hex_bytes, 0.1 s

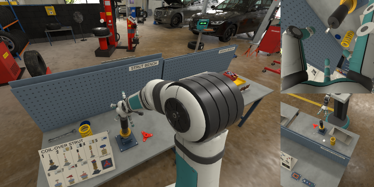R -119 592 593, -30 75 59, -91 -3 -42, 103, tips 0 -60 147, 113 -37 129, 35 48 147, -35 48 147, -112 -36 130. Base. Head -17 37. Camera 1018, 0 61 79, 100 0 0

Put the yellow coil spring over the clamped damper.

7FA80A8068008008005798008008008008008008008008008008008008008008008AD8B5800800800
